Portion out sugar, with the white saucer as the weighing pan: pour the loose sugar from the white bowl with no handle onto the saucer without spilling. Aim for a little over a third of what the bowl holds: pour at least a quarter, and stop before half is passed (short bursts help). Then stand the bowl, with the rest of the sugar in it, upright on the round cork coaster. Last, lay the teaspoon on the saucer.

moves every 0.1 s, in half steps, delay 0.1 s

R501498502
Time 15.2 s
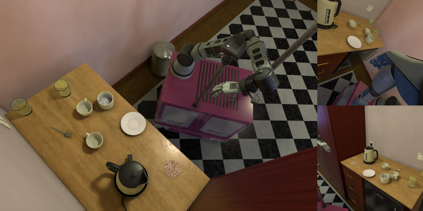C564 R604712363500600500402501522081t513490603i518589604m503590605r489590602l476588586e653709452

Rt500499500i500502500
Rt500493497i500508496m500505498r500502499
Rt498486492i500515491m500512493r500508496l500504497
Rt500483489i500518489m500517489r500516490l499508494
R502500499t498485489i500516488m500516488r500517489l498515487
Rt499491492i500509492m500511491r500511492l498513488
Ri500506493r500507493l498512488
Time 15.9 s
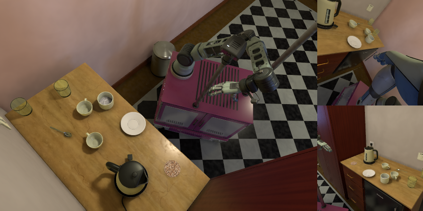C564 R604713363500600500402500522081t511470591i518607593m503609593r489607592l475600576e653709452

Ri500503496r500504496
Rt501500499i500502498
R501490504498496499500t502500499
R502478508494490495500
R503462511489484493500
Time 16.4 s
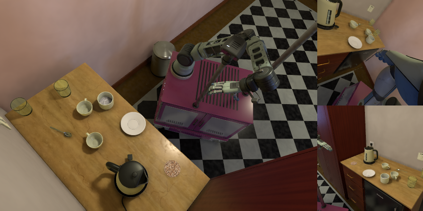C564 R604711363501600499402502520081t512469589i518610590m503611591r489611588l474605569e653708453

R504448513484476490500
R503440516482472489500
R499438519480470489500
R496436520478470490500
R494436521478470490500
